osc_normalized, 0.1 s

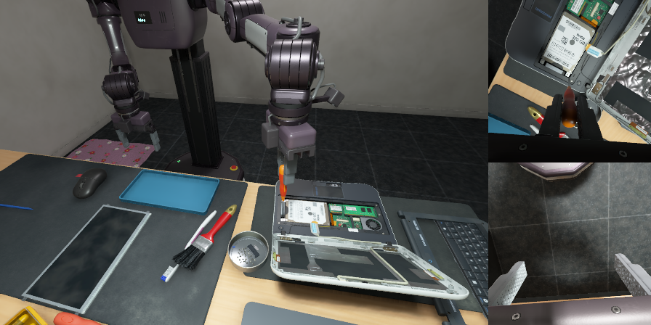R 442 32 770, 0 0 -100, 0 100 0, 110. L 657 537 906, 6 3 -100, 88 47 7, 17. Camera 1023 550 1227, -75 -20 -63, -23 97 -4

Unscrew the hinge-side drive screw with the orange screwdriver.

[0.000, 0.000, 0.000, 0.000, 0.000, 0.000, -1.00, 0.000, -0.003, -0.004, 0.022, 0.012, -0.320, 0.99]
